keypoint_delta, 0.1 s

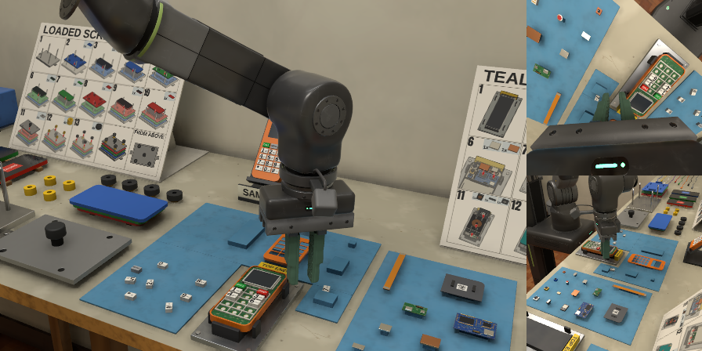R 56 406 613, 0 100 0, -98 0 -22, 17. Camera 454, 0 40 92, 100 -1 0

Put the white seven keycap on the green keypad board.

R525513520502499489501499515
